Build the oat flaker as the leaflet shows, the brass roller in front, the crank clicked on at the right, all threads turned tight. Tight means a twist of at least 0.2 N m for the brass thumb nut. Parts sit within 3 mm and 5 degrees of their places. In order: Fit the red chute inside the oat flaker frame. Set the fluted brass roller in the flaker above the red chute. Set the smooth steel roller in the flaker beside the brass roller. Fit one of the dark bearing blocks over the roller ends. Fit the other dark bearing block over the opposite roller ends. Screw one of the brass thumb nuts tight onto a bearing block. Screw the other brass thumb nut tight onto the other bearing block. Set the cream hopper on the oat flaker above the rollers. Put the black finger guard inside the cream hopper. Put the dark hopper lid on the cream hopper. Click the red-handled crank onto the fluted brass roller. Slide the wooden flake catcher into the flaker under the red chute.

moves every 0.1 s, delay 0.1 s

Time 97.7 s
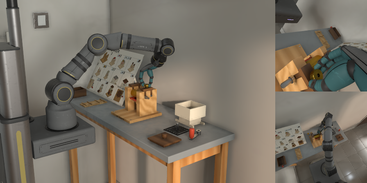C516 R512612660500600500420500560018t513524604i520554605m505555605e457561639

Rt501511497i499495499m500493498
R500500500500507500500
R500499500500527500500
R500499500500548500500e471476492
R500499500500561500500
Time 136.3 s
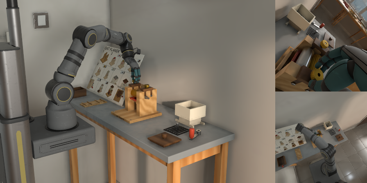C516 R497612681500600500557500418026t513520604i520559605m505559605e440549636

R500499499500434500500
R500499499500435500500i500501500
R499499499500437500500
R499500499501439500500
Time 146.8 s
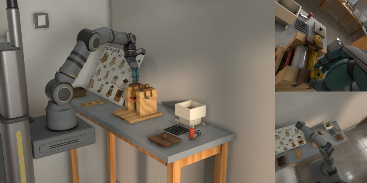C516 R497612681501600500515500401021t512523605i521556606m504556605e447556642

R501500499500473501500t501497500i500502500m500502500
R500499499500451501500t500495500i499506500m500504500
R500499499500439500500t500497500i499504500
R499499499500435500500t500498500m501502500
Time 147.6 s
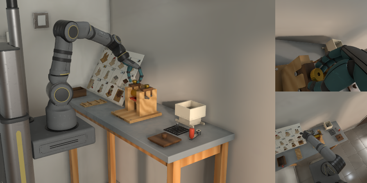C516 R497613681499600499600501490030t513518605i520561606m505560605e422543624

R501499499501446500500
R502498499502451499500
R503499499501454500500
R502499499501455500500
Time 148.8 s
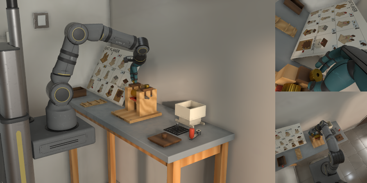C516 R497612681501600500458500591030t513518605i520561606m505560605e441548628

R501500499500434501500
R501501499499443501500t500505500i500493500m500495500
R501501499499465501500t500506500
Ri500493500m500494500
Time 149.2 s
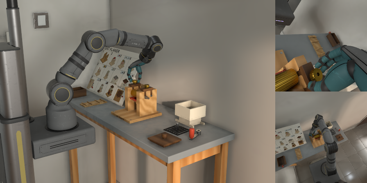C516 R498612681500600500409500541022t513522605i520557606m505557606e455558635

R500500499500497500500t500505500i500497499m500494500
Rt500502499i500496498m500498499
Rt501508498i499493498m500497498
Rt501514496i499491498m500494497
Rt502516495i498490498m500492497
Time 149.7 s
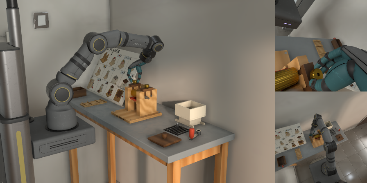C516 R497612681500600500408500539018t513524604i520554606m505555605e455558635

R500499500500508500500i498490497
R500499500500530500500
R500499499500550500500
R500499499500562500500t501516495
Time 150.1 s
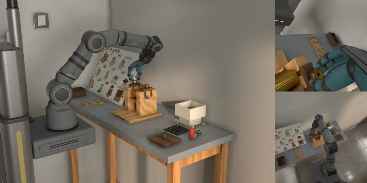C516 R497612681500600500424500566017t513524604i520554606m506554605e450554632

R500499499500565500500
R500499499500566500500
R500499499500565500500
R500499499500565500500
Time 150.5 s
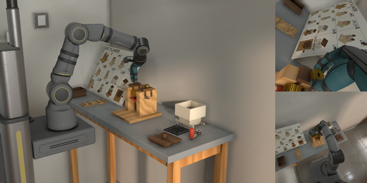C516 R497612681500600499498501600017t511524604i520554606m506555605e432545624

R500499499500562499500
R500500499500556499500t504516495m499492497
R500500499500550499500
R500499500500546500500
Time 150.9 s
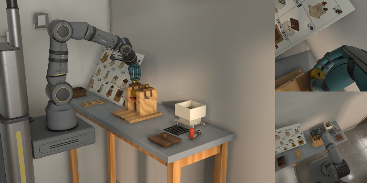C516 R497612681499600500566501575017t512525604i520554606m505555605e419543619

R500499500500544500500
R500500500500544499500
R500500500499547499500
R501499500499553499500
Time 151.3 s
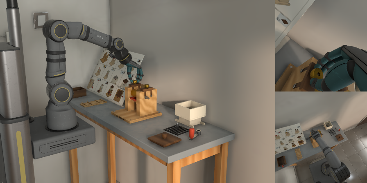C516 R497612681499600501596501528017t512525604i520555606m505555605e417543621

R501499500499558499500
R501499500499562499500
R502499500499565499500
R502499500499566500500
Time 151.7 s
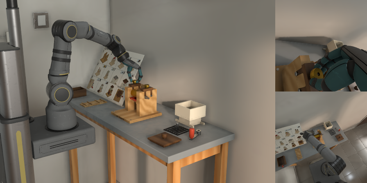C516 R497612681500600501589501454017t513525604i520554606m505555605e429545628

R501499500499566500500e552524534
R501499500498566500500
R501499500498557501500t502509497i499494498m500495498
R501499500498536501500t500502500i500499500m500499500
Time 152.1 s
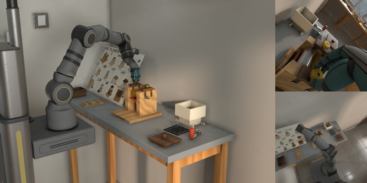C516 R497612681500600501527501404017t512524604i520554606m505555605e446554640

Rt500499500i500501500m500501500
Rt501499500i500502500m500501500
R500500499500492500500t501498500i500502500m500502500
R500500499500470500500t501498500i500503500m500502500
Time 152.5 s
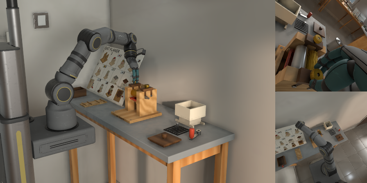C516 R497612681500600500517500401022t512522604i520556606m505557606e448556642

R500499499500450500500t500496500i500505500m500505500
R499499499500438500500m500504500
R499499499500435500500t500497500m500502500
R499499499500435500500i500500499
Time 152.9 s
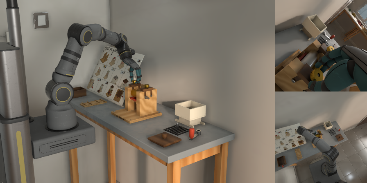C516 R497613681500600500577500436030t512519604i520561606m505561606e435546631

R500499499500436500500
R500500499500437500500
R500500499501440500500
R501498499501446500500
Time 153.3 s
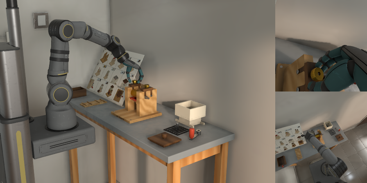C516 R496613681499600499599501511030t512518604i520560605m505561606e419542622

R502498499501452500500
R503498500501455500500
R503499500501455500500
R503499500501455500500
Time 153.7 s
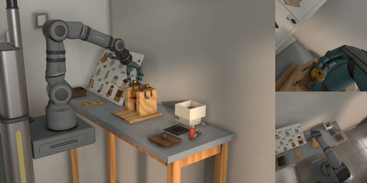C516 R497613680500600499576501565030t512518604i520560605m505561606e417542620

R502499500501452500500
R502499501501445501500
R502499501501438501500
R502499501501435501500
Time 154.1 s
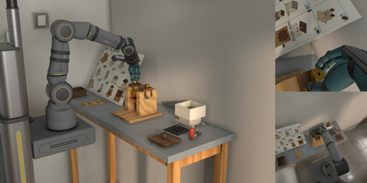C516 R497612680500600499519501598030t512518604i520560605m505561606e427543623

R501500500501434501500
R501500499501434501500
R501501499500434501500
R501501499500434501500
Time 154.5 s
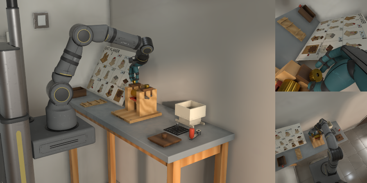C516 R497612681501600500440500580030t512518604i520560605m505561606e446550630

R501501500500443501500t500504500i500497500m501495499
R500500500500464501500t500505500i500491500m501494499
Rt500505500
R500500499t500504500i500496500m500495500
